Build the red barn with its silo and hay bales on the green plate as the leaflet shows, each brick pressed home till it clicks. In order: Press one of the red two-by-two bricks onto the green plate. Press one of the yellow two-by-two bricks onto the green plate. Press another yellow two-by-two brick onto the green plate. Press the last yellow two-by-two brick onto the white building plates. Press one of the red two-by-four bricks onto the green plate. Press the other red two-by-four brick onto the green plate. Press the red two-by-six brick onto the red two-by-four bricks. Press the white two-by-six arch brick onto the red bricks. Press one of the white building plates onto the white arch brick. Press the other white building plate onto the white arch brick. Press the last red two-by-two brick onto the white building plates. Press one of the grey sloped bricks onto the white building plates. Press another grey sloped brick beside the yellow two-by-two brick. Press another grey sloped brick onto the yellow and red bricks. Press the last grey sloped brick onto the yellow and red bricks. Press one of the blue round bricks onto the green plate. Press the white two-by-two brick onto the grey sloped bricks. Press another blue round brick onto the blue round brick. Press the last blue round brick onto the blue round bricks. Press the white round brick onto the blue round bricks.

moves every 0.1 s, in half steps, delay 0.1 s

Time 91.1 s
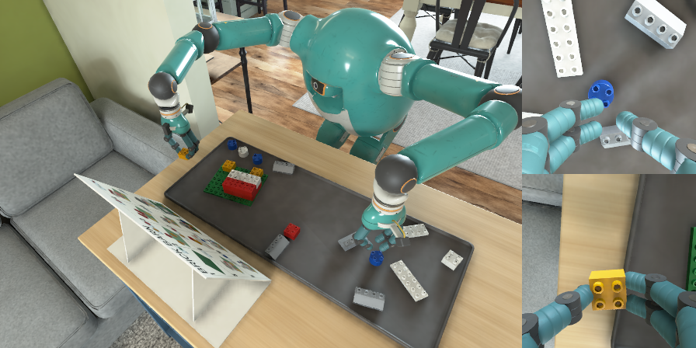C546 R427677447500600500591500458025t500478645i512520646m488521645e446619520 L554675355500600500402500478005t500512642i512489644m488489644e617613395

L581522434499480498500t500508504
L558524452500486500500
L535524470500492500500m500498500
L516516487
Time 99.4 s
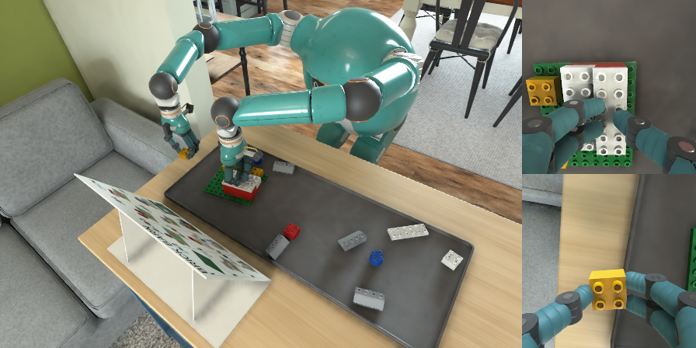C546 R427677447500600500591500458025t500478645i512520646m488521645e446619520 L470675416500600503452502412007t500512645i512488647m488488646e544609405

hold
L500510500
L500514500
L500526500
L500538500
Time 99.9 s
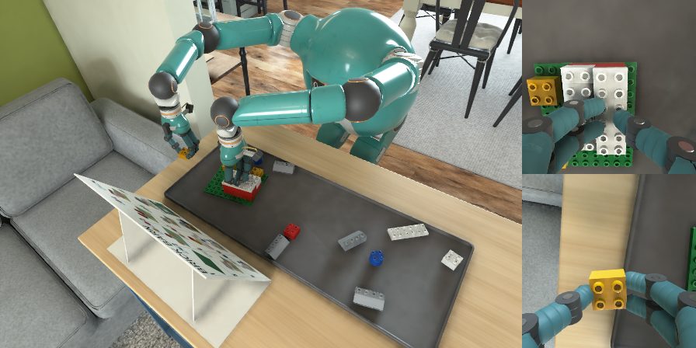C546 R428676447500600500591500458025t500478645i512520646m488521645e446619520 L470675416500600503452502412007t500512646i512488647m488488647e544609405

L500542500
L499544498
hold
L499540498
L500526500
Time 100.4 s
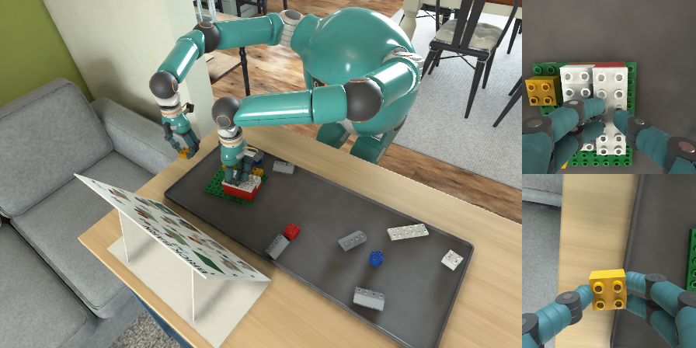C546 R428676448500600500591500458025t500478645i512520646m488521645e446619520 L470675416499600502452502412007t500512645i512488647m488488646e545609405

L500510500
L500506500
hold
hold
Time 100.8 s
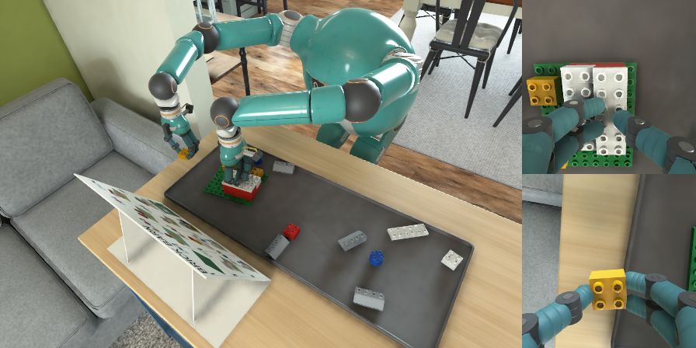C546 R427677447500600500591500458025t500478645i512520646m488521645e445619520 L470675416500600503452503412007t500512645i512488647m488488647e544609405

hold
L500504500t500487495i500509496m500511496
L500500500t500492496i500506497m500507497
L500498500t500500499i500499499m500499499
L502494499t500506500i500495500m500494500
L515484494500498500500t500507500i500494500m500493500
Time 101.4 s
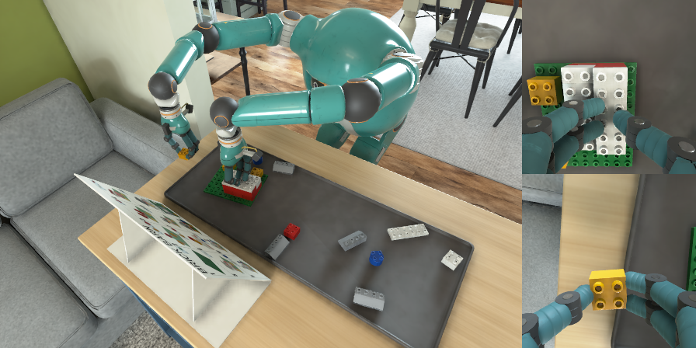C546 R427677447500600500591500458025t500478645i512520646m488521645e446619520 L470674416501600503452503412008t500513645i512488646m488488646e544609405

L532478489500494500500
L562480477500490500500m500498500
L588486468500486500500
L609490460500482500500
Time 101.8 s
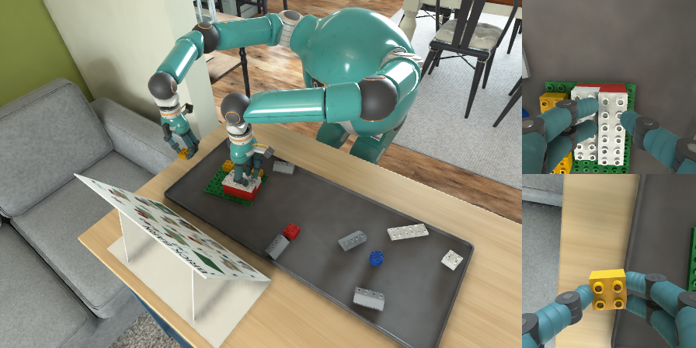C546 R427677447500600500591500458025t500478645i512520646m488521645e446619520 L480670412500600503457502410020t500519645i512482647m488482647e552606402

L618492456500480500500e618482467
L623494456499480498500
L623496456499482498500
L623502456499482498500
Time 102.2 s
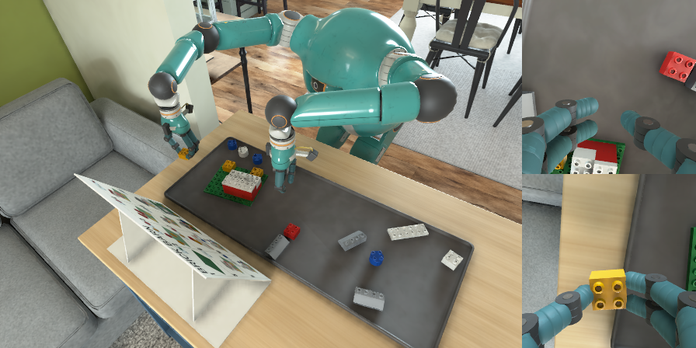C546 R427677447500600500591500458025t500478645i512520646m488521645e446619520 L505668402500600502470501405020t500519645i512482647m488482647e577603394

L623504456499480498500
L623506456499480498500
L623508456499480498500
L622512454499480498500
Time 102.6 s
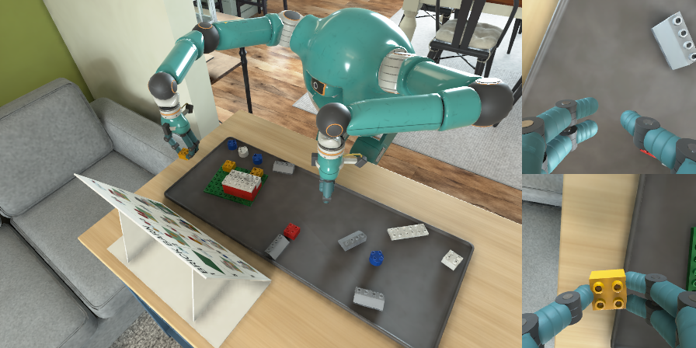C546 R427677447500600500591500458025t500478645i512520646m488521645e446619520 L532669392499600501485501401020t500519645i512482647m488482647e604607393

L622516454499482498500
L623520456499482498500
L621522457499480498500
L613524460499482498500e582530548
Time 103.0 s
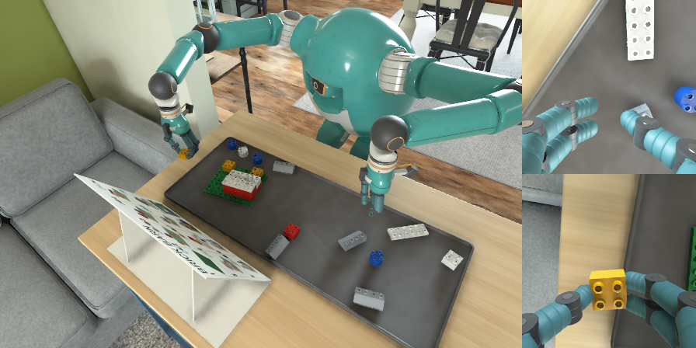C546 R427677447500600500591500458025t500478645i512520646m488521645e446619520 L558673382500600500499500400020t500519645i512482647m488482647e628614400

L600526463500484500500e565534543
L571530473500488500500e543522532
L543532484499492498500e523508519
L519520494
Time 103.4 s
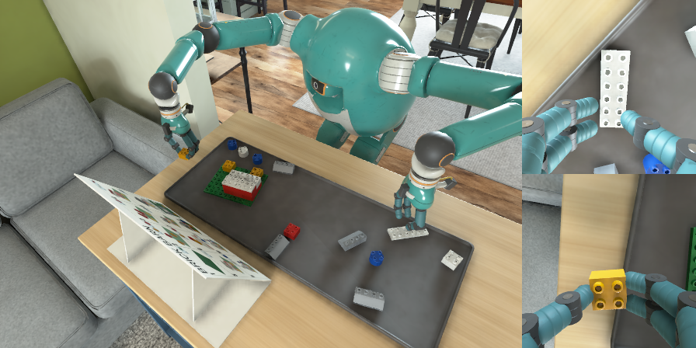C546 R427677447500600500591500458025t500478645i512520646m488521645e446619520 L577679375500600500510500400020t500519645i512482647m488482647e643620409

L506506498
hold
hold
L496508500
L493518499502500499500
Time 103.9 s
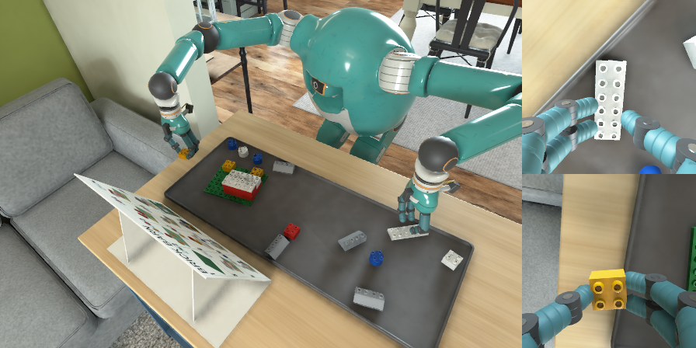C546 R427677447500600500591500458025t500478645i512520646m488521645e446619520 L578681374500600500510500401020t500519645i512482647m488482647e644620410

L496524500
L500522500
L500514500
hold
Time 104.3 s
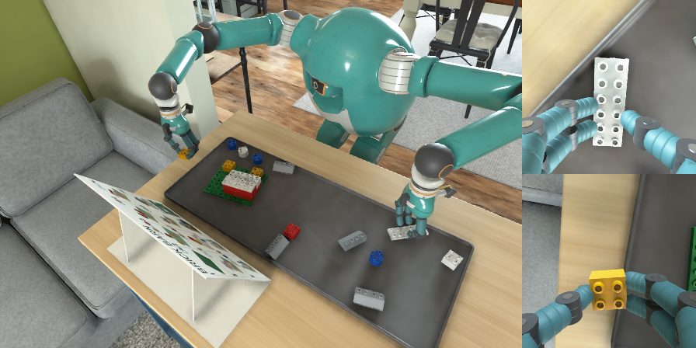C546 R427677447500600500591500458025t500478645i512520646m488521645e446619520 L577685374500600501511501401020t500519645i512482647m488482647e643619409

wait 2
L500500500t500495500i500505500m500505500
L500502500498500501500
Lt500495500i500505500m500505500
L500502500t500495500i500501500m500505500
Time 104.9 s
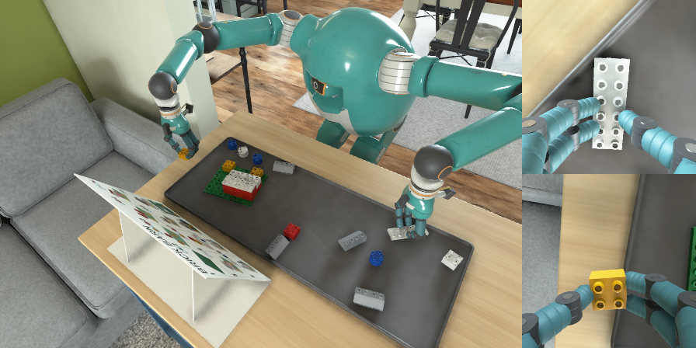C546 R427677447500600500591500458025t500478645i512520646m488521645e446619520 L577686374500600500510500401014t500516646i512485647m488486647e643619409

Lt500495500m500505500
Lt500495500m500501500
Lt500494499
Lt500494499
Lt500494499m500501499
Lt500497499i500504499m500504499
Lt500493497i500507498m500508497
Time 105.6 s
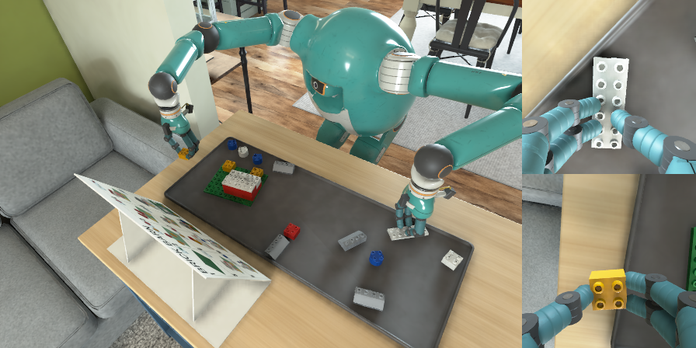C546 R427677447500600500591500458025t500478645i512520646m488521645e446619520 L577685374500600500511500401008t500511646i512486647m488487647e643619409

Lt500490495i500510496m500511496
Lt500489495m500511496
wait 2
L500496500
L500484500
L494466502
L486454508500502500500
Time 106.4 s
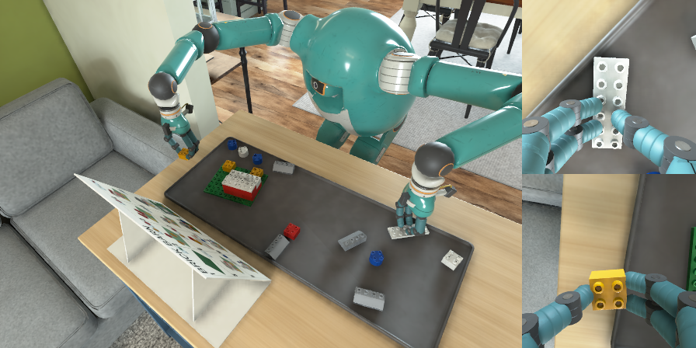C546 R427677447500600500591500458025t500478645i512520646m488521645e446619520 L577683374500600500510500401008t500511646i512486647m488487647e643619410

L464460517500506500500
L440474527500510500500
L413480536500512500500
L395482545500516500500
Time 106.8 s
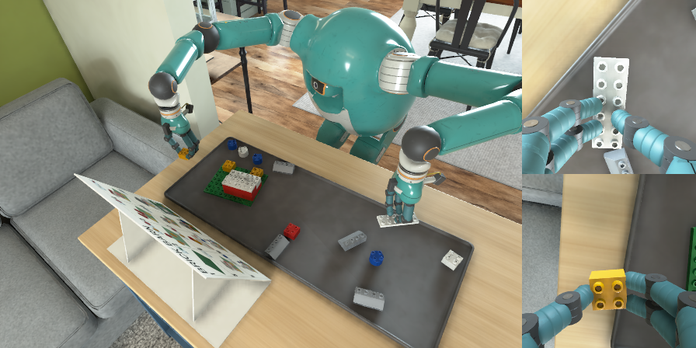C546 R427677447500600500591500458025t500478645i512520646m488521645e446619520 L568676379500600500505500400008t500511646i512486647m488487647e640617407

L389482550500516500500
L389482550501516502500
L389484550501516502500e399468466
L387484551501516502500e392466473
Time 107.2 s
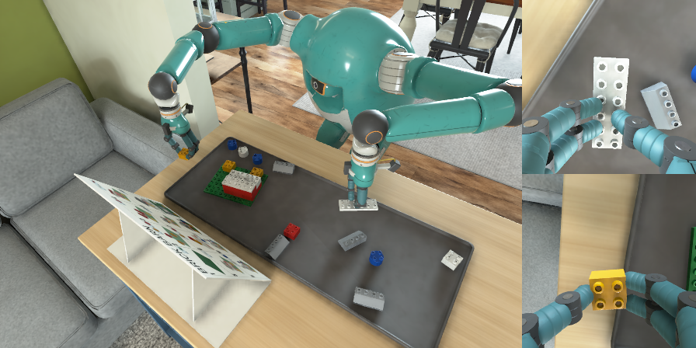C546 R427677447500600500591500458025t500478645i512520646m488521645e446619520 L544672390500600500493500400007t500511646i512486647m488487647e622612397

L386482549501516502500e387466482
L389486550501516502500
L389490550500518500500
L389492550500518500500
